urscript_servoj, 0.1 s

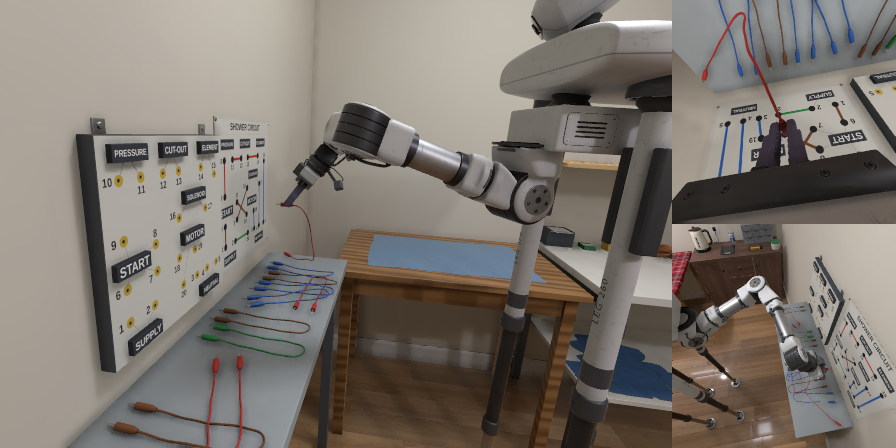R joints -16 108 92 106 -71 -82 -89, 755 -302 1040, 59 -3 -81, 6 100 1, 10. Torso joints 660. Base. Camera 618 771 1247, 0 -97 -24, -100 -1 6
servoj([-0.2837, 1.8861, 1.6007, 1.8424, -1.2377, -1.4318, -1.5563])
rq_move(231)
set_torso([0.660])
set_base([0.000, 0.000, 0.0000])

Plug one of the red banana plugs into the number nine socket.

servoj([-0.4146, 1.8989, 1.4980, 1.8803, -1.2825, -1.4529, -1.4467])
rq_move(255)
set_torso([0.661])
set_base([0.000, 0.000, 0.0001])
